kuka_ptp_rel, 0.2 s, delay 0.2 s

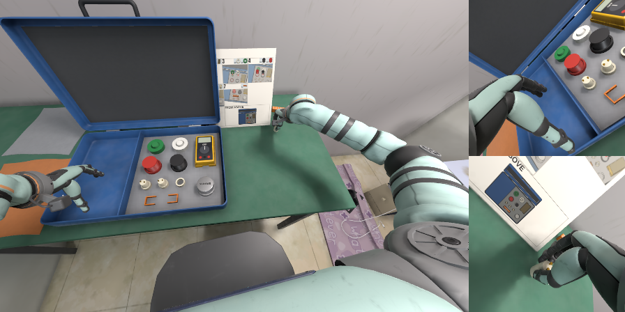R joints 45 60 -42 97 60 -74 72, 577 -306 820, 0 0 -100, 100 -10 0, 13, tips 13 26 104, 18 50 105, 3 54 106. L joints 4 92 -2 144 81 -80 85, 360 308 919, -10 0 -99, -99 1 10, 81, tips 13 10 103, 18 -89 104, 3 -89 105. Torso joints 216. Base. Head -12 49. Camera 149 -16 1325, 52 -13 -85, -20 -98 3

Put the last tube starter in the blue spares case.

R: PTP_REL {A1 0.48, A2 0.93, A3 -0.15, A4 4.49, A5 2.62, A6 -1.03, A7 -1.83}
R: GRIP(0.5)
L: PTP_REL {A1 0.07, A2 -0.02, A3 -0.06, A4 -0.03, A5 0.01, A6 -0.02, A7 -0.01}
